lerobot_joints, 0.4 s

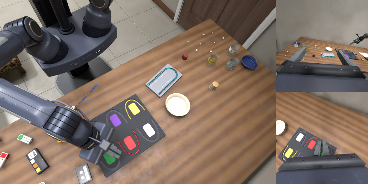R joints 29 53 59 67 120 -54 -3, 694 -204 157, 52 27 -81, 46 -89 0, 4. L joints 37 -26 -57 130 60 86 54, 206 404 278, 98 -18 -7, -17 -98 11, 110. Torso joints 420. Camera 777 -225 775, -30 33 -89, 65 75 6
{"right_j1.pos": 29.5, "right_j2.pos": 52.6, "right_j3.pos": 59.0, "right_j4.pos": 67.3, "right_j5.pos": 120.3, "right_j6.pos": -54.1, "right_j7.pos": -3.1, "right_grip.pos": 4, "left_j1.pos": 36.9, "left_j2.pos": -26.3, "left_j3.pos": -56.6, "left_j4.pos": 130.3, "left_j5.pos": 59.8, "left_j6.pos": 86.5, "left_j7.pos": 53.7, "left_grip.pos": 100, "t1.pos": 420.1}

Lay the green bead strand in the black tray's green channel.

{"right_j1.pos": 30.2, "right_j2.pos": 53.4, "right_j3.pos": 51.5, "right_j4.pos": 70.8, "right_j5.pos": 113.3, "right_j6.pos": -44.4, "right_j7.pos": 11.0, "right_grip.pos": 0, "left_j1.pos": 36.9, "left_j2.pos": -26.3, "left_j3.pos": -56.7, "left_j4.pos": 130.3, "left_j5.pos": 59.7, "left_j6.pos": 86.6, "left_j7.pos": 53.7, "left_grip.pos": 100, "t1.pos": 420.1}
